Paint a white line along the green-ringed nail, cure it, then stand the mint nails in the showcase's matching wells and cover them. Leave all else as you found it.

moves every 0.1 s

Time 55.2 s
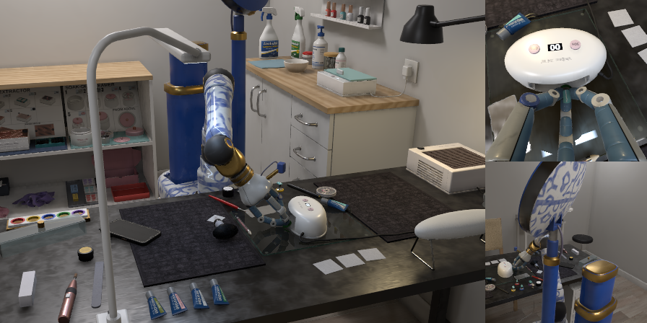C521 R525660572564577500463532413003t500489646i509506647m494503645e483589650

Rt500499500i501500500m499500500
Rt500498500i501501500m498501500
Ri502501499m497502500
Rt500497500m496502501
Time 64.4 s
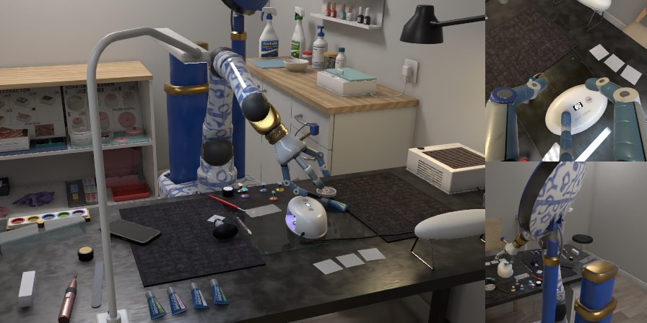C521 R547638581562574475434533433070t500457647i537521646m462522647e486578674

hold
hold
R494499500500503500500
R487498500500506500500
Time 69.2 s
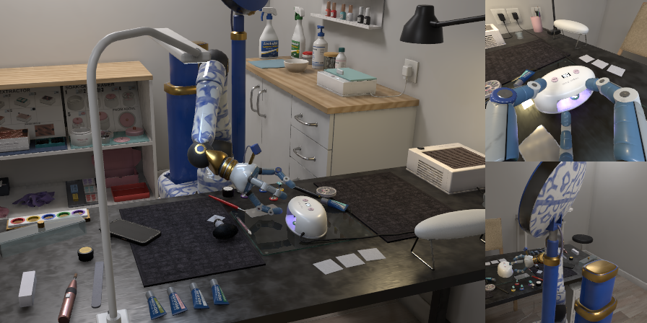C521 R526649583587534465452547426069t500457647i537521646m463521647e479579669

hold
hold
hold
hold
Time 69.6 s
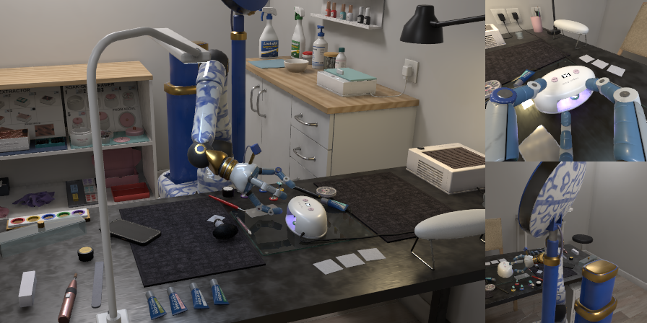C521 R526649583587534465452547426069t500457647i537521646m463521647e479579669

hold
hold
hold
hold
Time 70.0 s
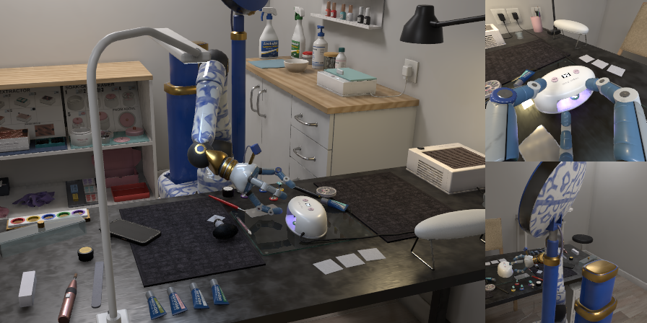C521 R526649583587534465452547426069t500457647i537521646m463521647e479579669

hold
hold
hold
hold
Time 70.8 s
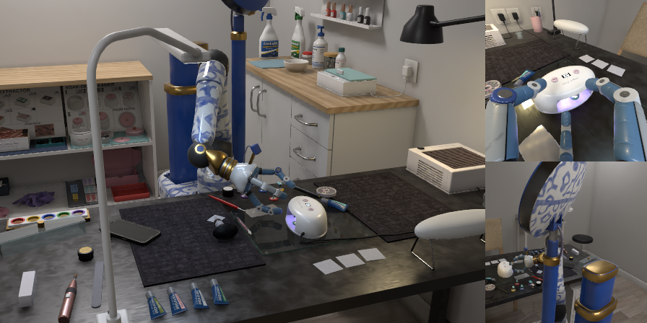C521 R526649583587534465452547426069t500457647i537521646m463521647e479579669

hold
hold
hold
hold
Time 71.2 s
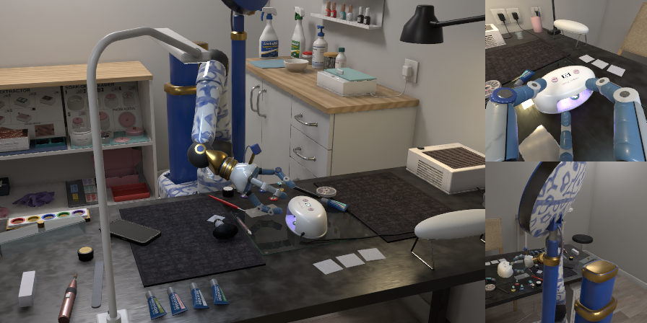C521 R526649583587534465452547426069t500457647i537521646m463521647e479579669

hold
hold
hold
hold
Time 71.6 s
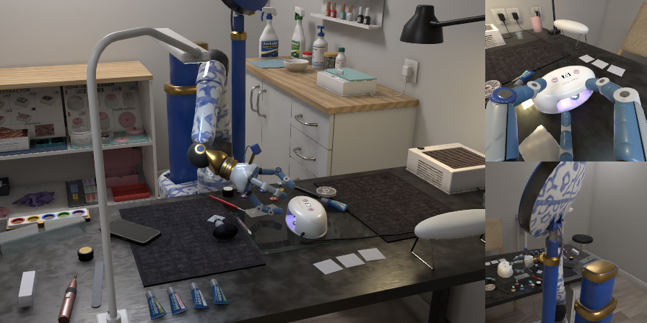C521 R526649583587534465452547426069t500457647i537521646m463521647e479579669

hold
hold
hold
hold
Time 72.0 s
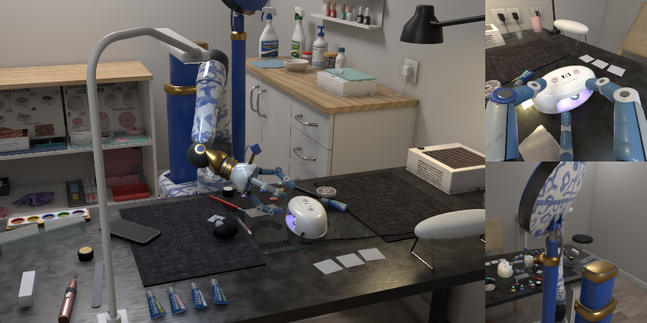C521 R526649583587534465452547426069t500457647i537521646m463521647e479579669

hold
hold
hold
hold
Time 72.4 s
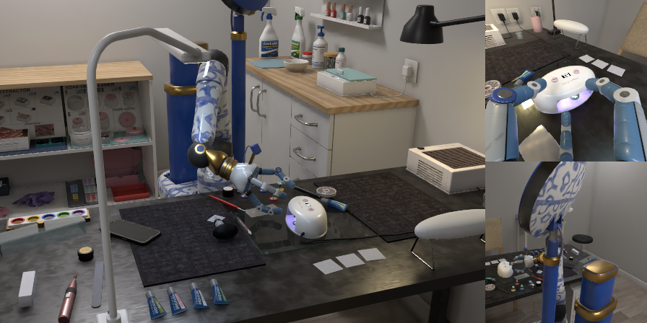C521 R526649583587534465452547426069t500457647i537521646m463521647e479579669

hold
hold
hold
hold
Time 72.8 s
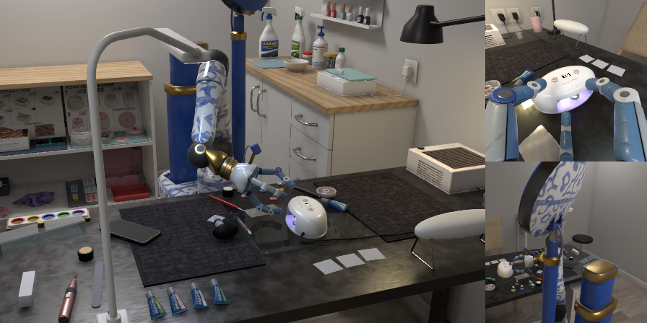C521 R526649583587534465452547426069t500457647i537521646m463521647e479579669

hold
hold
hold
hold
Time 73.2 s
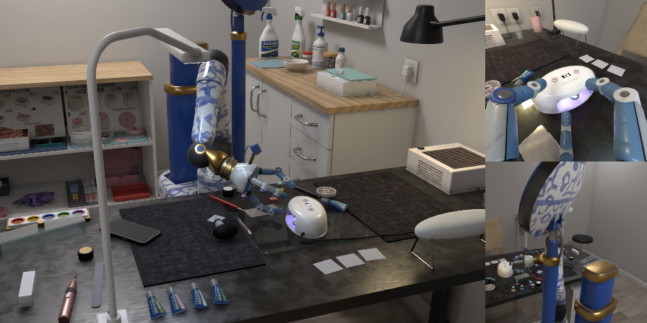C521 R526649583587534465452547426069t500457647i537521646m463521647e479579669

hold
hold
hold
hold
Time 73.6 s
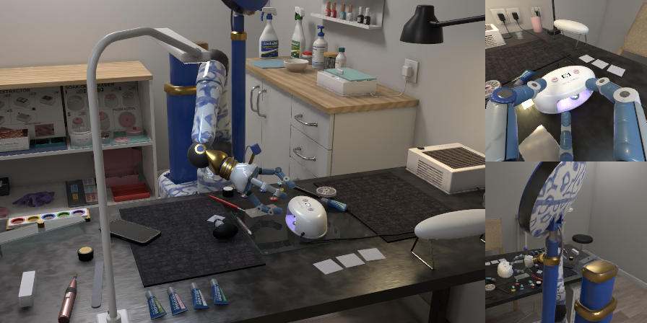C521 R526649583587534465452547426069t500457647i537521646m463521647e479579669

hold
hold
hold
hold
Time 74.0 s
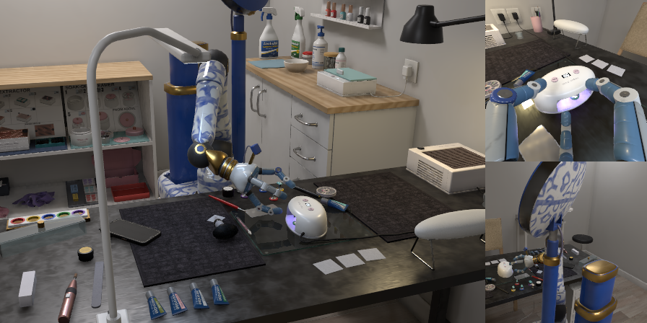C521 R526649583587534465452547426069t500457647i537521646m463521647e479579669

hold
hold
hold
hold
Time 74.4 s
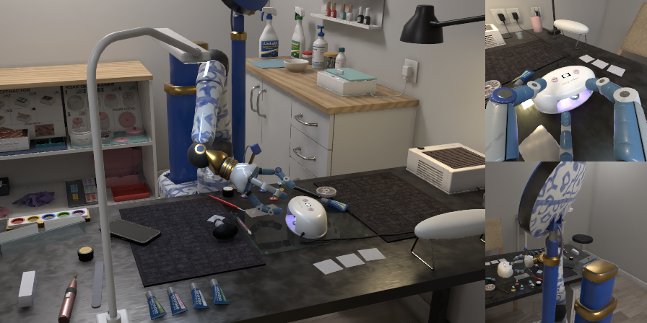C521 R526649583587534465452547426069t500457647i537521646m463521647e479579669

hold
hold
hold
hold
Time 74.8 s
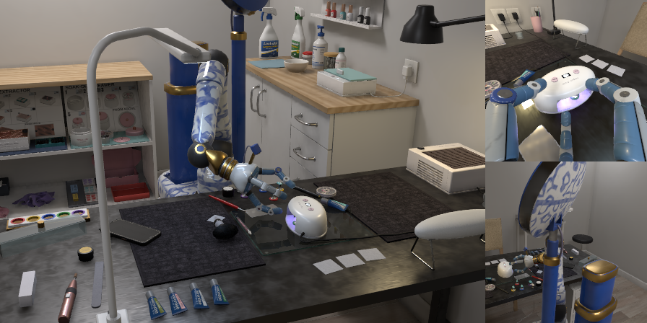C521 R526649583587534465452547426069t500457647i537521646m463521647e479579669

hold
hold
hold
hold
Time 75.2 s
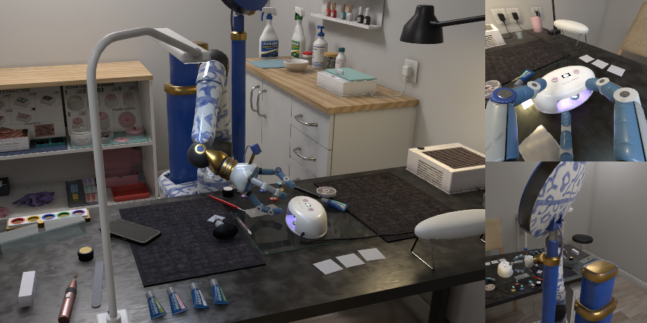C521 R526649583587534465452547426069t500457647i537521646m463521647e479579669

hold
hold
hold
hold
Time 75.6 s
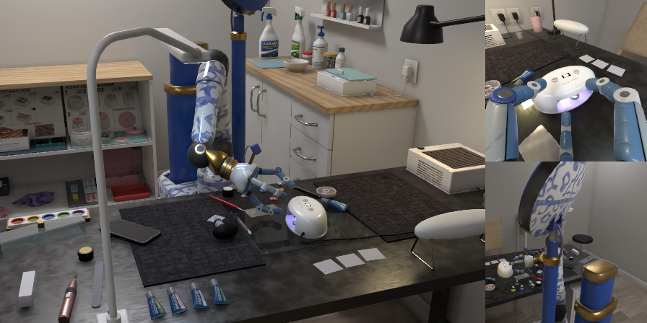C521 R526649583587534465452547426069t500457647i537521646m463521647e479579669

hold
hold
hold
hold
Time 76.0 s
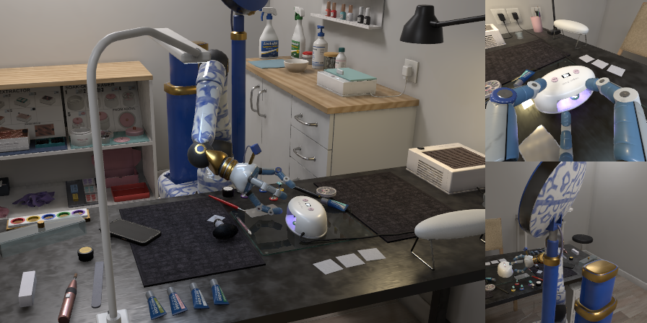C521 R526649583587534465452547426069t500457647i537521646m463521647e479579669

hold
hold
hold
hold
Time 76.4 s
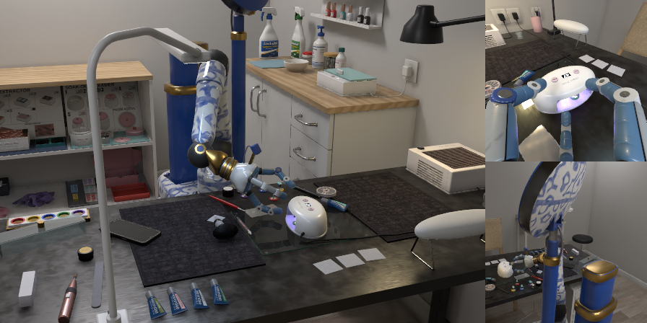C521 R526649583587534465452547426069t500457647i537521646m463521647e479579669

hold
hold
hold
hold
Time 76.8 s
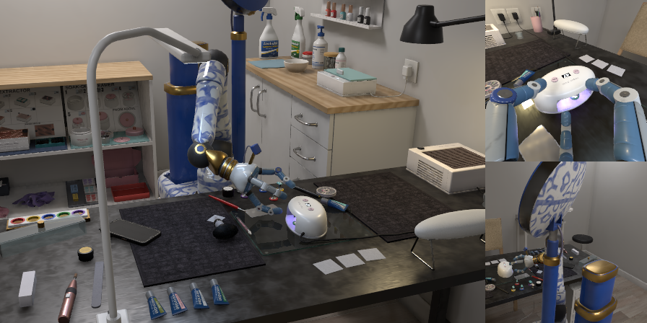C521 R526649583587534465452547426069t500457647i537521646m463521647e479579669

hold
hold
hold
hold
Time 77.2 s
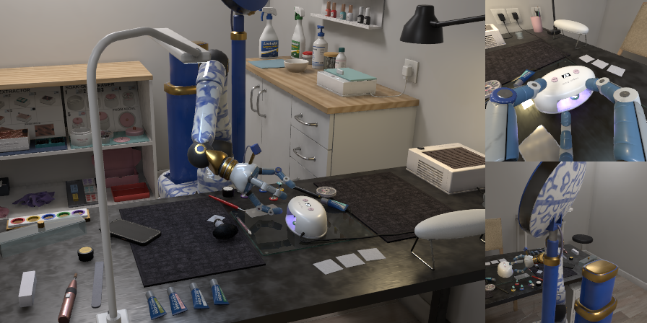C521 R526649583587534465452547426069t500457647i537521646m463521647e479579669

hold
hold
hold
hold
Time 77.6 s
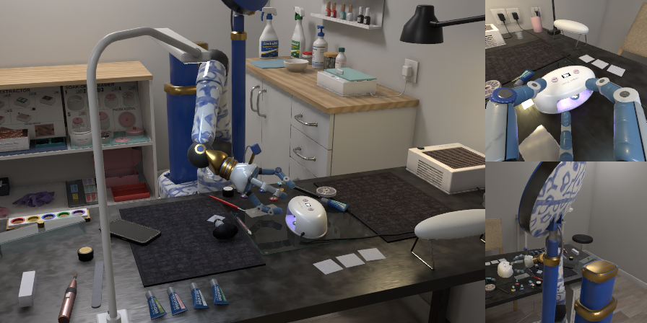C521 R526649583587534465452547426069t500457647i537521646m463521647e479579669

hold
hold
hold
hold
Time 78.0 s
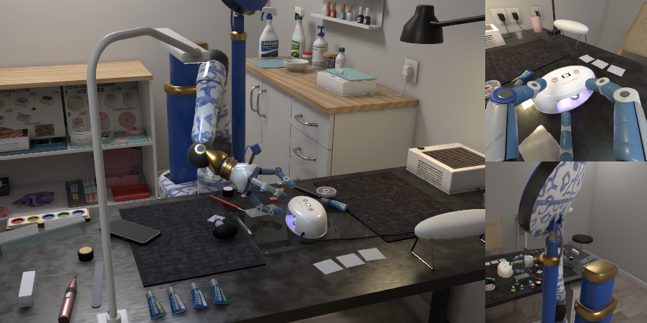C521 R526649583587534465452547426069t500457647i537521646m463521647e479579669

hold
hold
hold
hold
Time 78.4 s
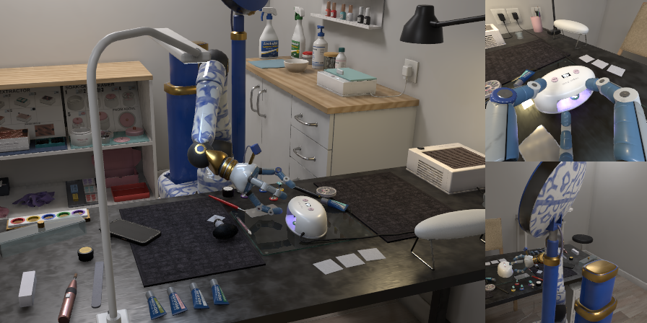C521 R526649583587534465452547426069t500457647i537521646m463521647e479579669

hold
hold
hold
hold
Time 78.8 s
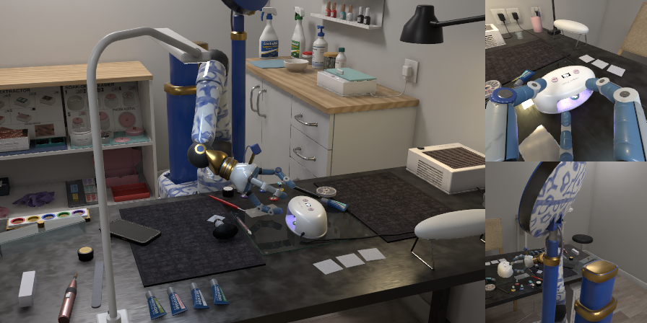C521 R526649583587534465452547426069t500457647i537521646m463521647e479579669

hold
hold
hold
hold
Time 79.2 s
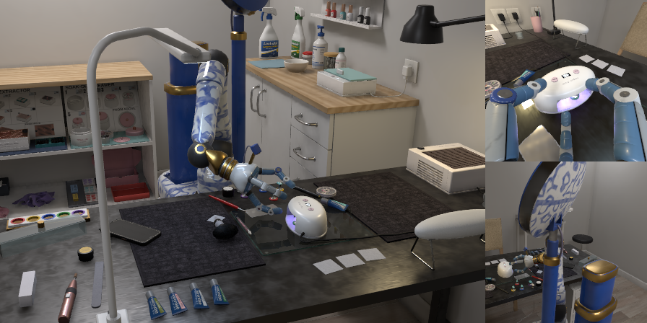C521 R526649583587534465452547426069t500457647i537521646m463521647e479579669

hold
hold
hold
hold
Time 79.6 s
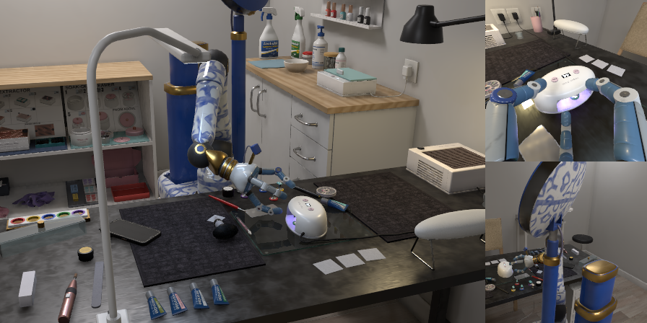C521 R526649583587534465452547426069t500457647i537521646m463521647e479579669

hold
hold
hold
hold
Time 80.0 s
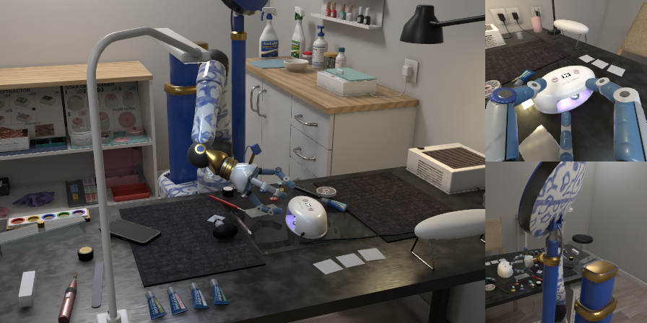C521 R526649583587534465452547426069t500457647i537521646m463521647e479579669

hold
hold
hold
hold
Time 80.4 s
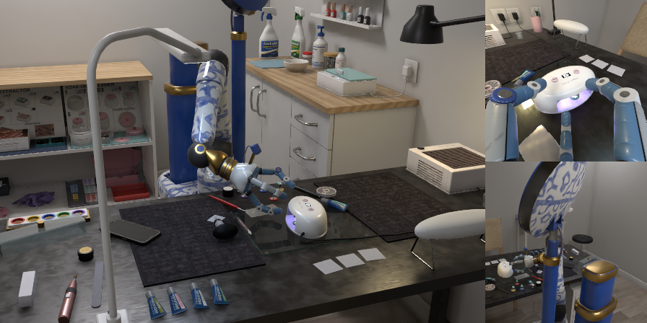C521 R526649583587534465452547426069t500457647i537521646m463521647e479579669

hold
hold
hold
hold
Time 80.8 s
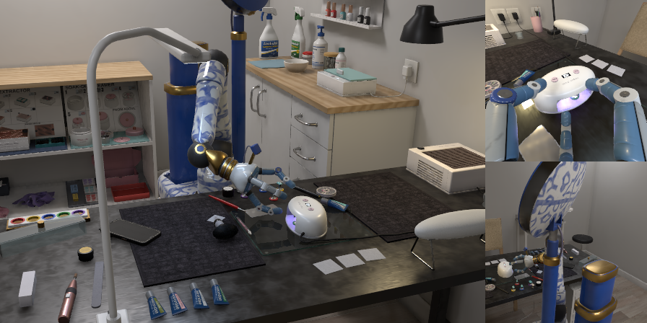C521 R526649583587534465452547426069t500457647i537521646m463521647e479579669

hold
hold
hold
hold
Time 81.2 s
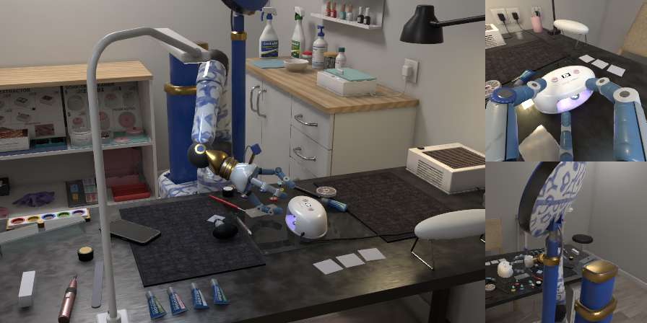C521 R526649583587534465452547426069t500457647i537521646m463521647e479579669

hold
hold
hold
hold
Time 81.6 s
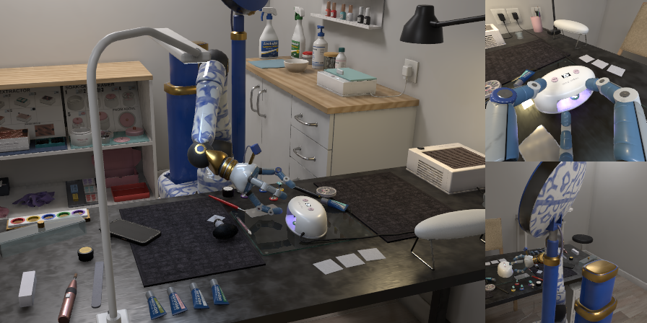C521 R526649583587534465452547426069t500457647i537521646m463521647e479579669

hold
hold
hold
hold
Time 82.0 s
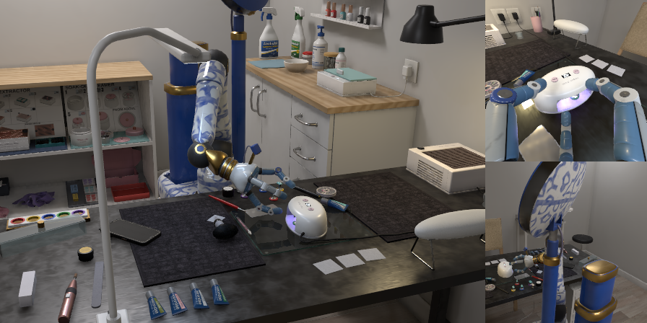C521 R526649583587534465452547426069t500457647i537521646m463521647e479579669

hold
hold
hold
hold
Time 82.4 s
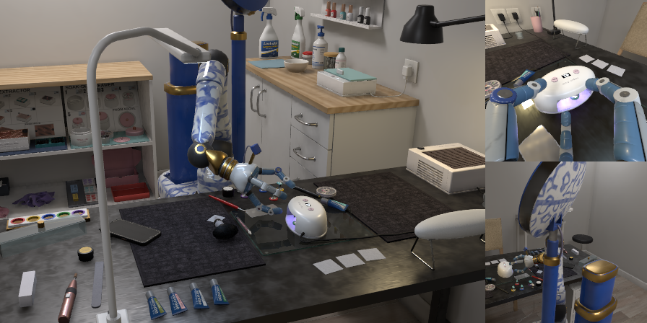C521 R526649583587534465452547426069t500457647i537521646m463521647e479579669

hold
hold
hold
hold
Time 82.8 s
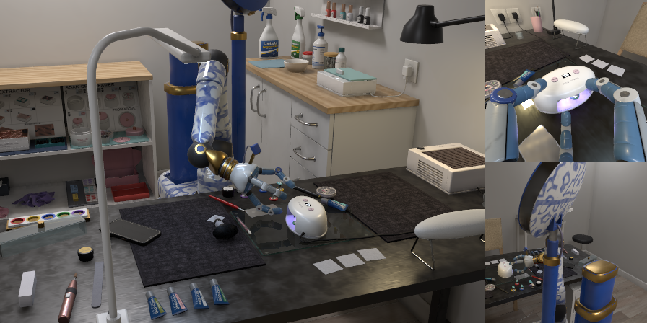C521 R526649583587534465452547426069t500457647i537521646m463521647e479579669

hold
hold
hold
hold
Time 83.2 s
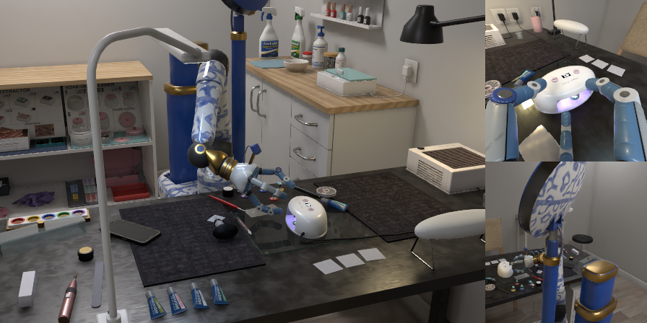C521 R526649583587534465452547426069t500457647i537521646m463521647e479579669

hold
hold
hold
hold
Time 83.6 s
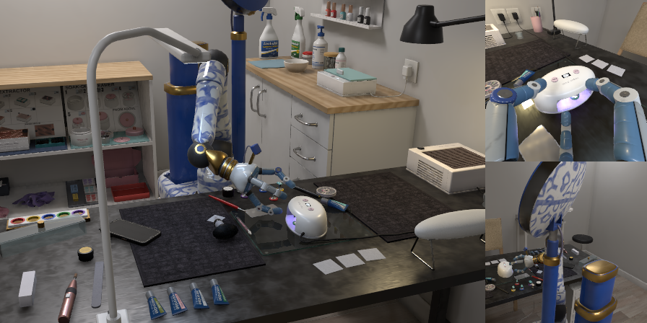C521 R526649583587534465452547426069t500457647i537521646m463521647e479579669

hold
hold
hold
hold
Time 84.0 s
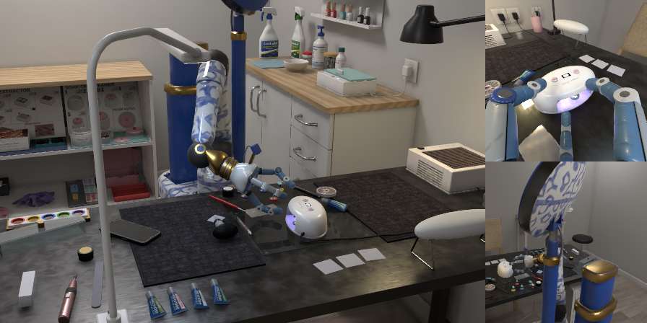C521 R526649583587534465452547426069t500457647i537521646m463521647e479579669

hold
hold
hold
hold
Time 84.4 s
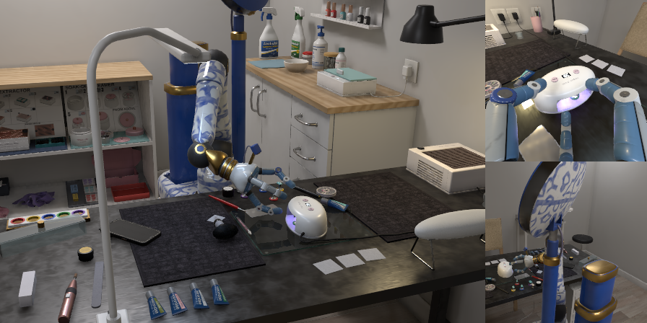C521 R526649583587534465452547426069t500457647i537521646m463521647e479579669

hold
hold
hold
hold
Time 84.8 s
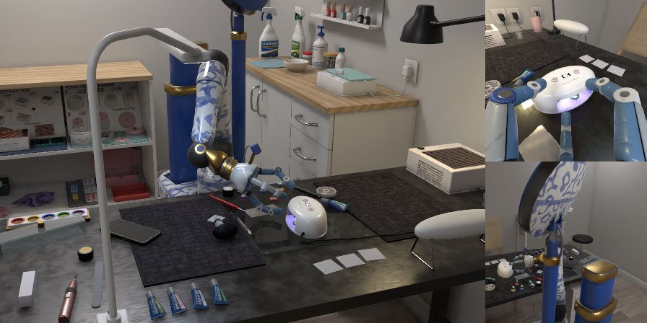C521 R526649583587534465452547426069t500457647i537521646m463521647e479579669

hold
hold
hold
hold
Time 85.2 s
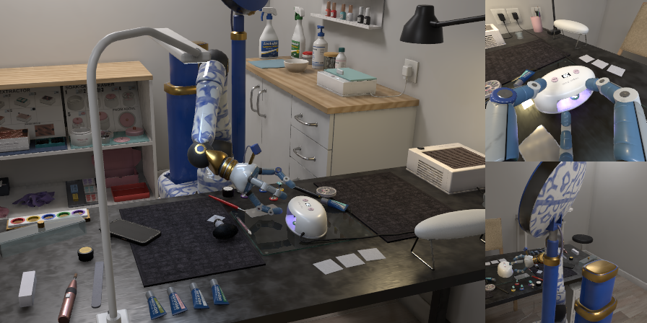C521 R526649583587534465452547426069t500457647i537521646m463521647e479579669

hold
hold
hold
hold
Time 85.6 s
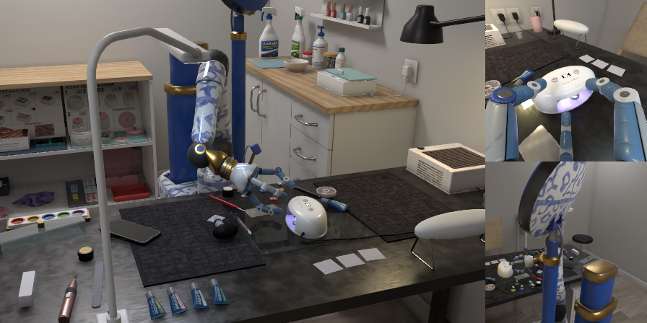C521 R526649583587534465452547426069t500457647i537521646m463521647e479579669

hold
hold
hold
hold
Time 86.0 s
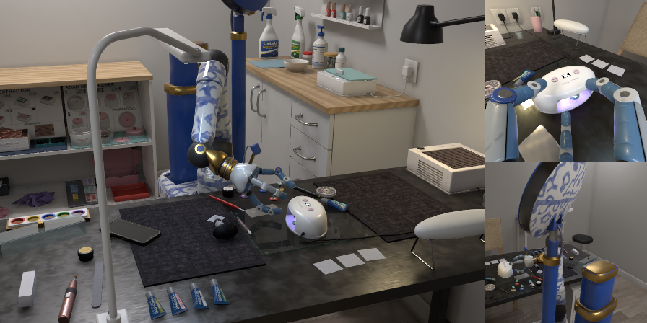C521 R526649583587534465452547426069t500457647i537521646m463521647e479579669

hold
hold
hold
hold
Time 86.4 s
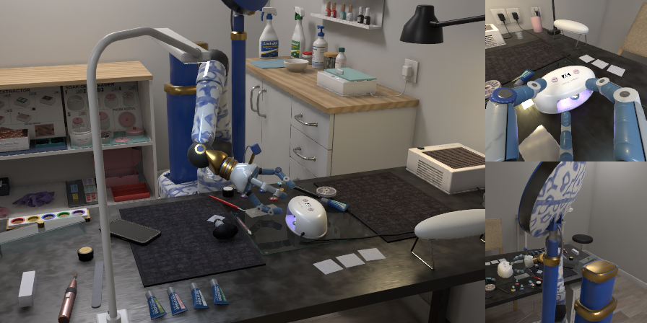C521 R526649583587534465452547426069t500457647i537521646m463521647e479579669

hold
hold
hold
hold
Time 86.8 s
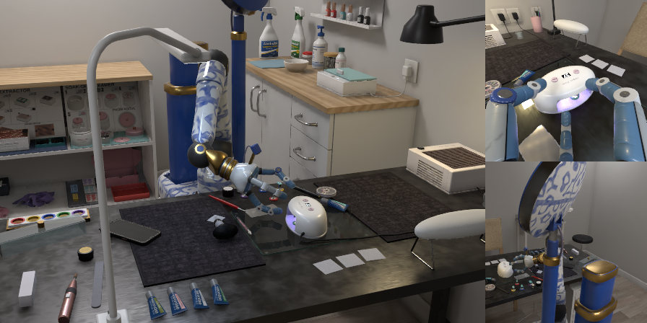C521 R526649583587534465452547426069t500457647i537521646m463521647e479579669

hold
hold
hold
hold
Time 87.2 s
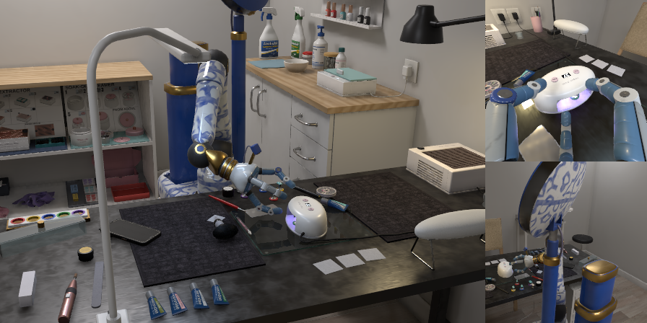C521 R526649583587534465452547426069t500457647i537521646m463521647e479579669

hold
hold
hold
hold
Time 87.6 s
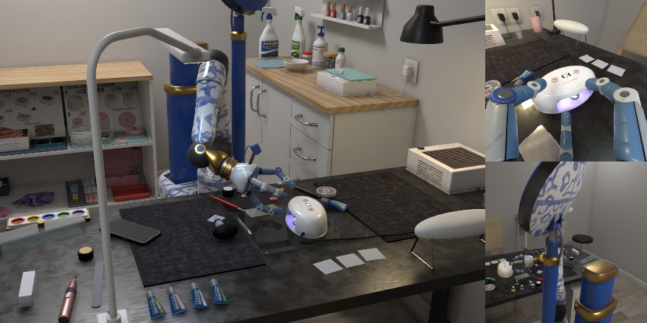C521 R526649583587534465452547426069t500457647i537521646m463521647e479579669

hold
hold
hold
hold
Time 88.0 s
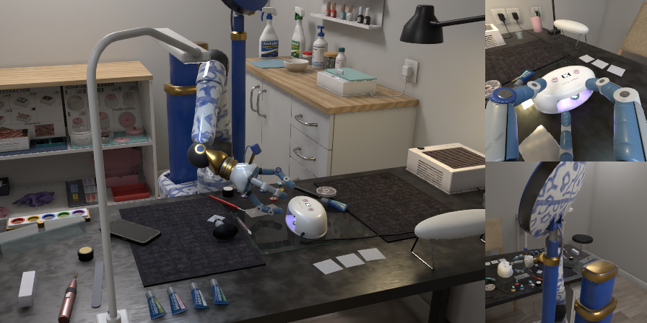C521 R526649583587534465452547426069t500457647i537521646m463521647e479579669

hold
hold
hold
hold
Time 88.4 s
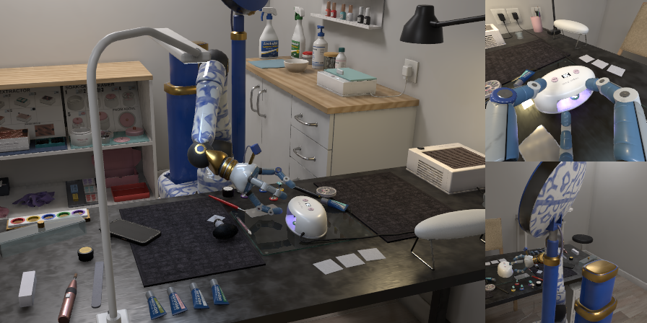C521 R526649583587534465452547426069t500457647i537521646m463521647e479579669

hold
hold
hold
hold
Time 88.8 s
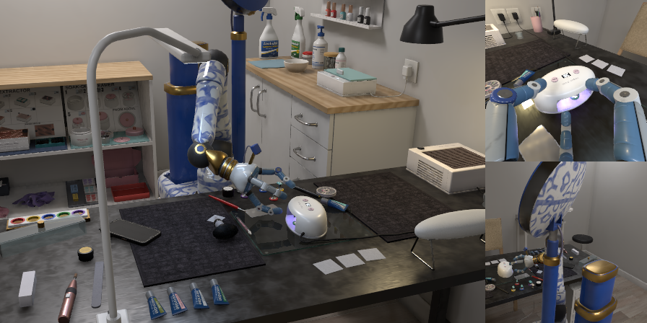C521 R526649583587534465452547426069t500457647i537521646m463521647e479579669

hold
hold
hold
hold
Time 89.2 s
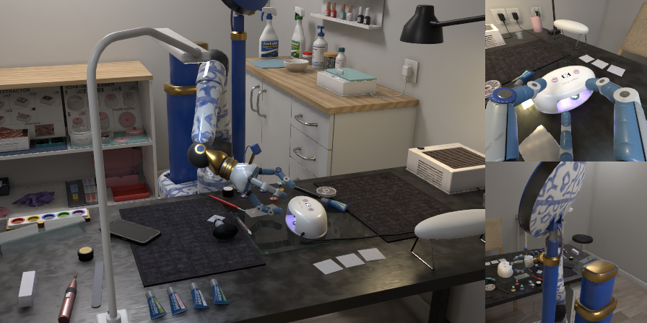C521 R526649583587534465452547426069t500457647i537521646m463521647e479579669

hold
hold
hold
hold
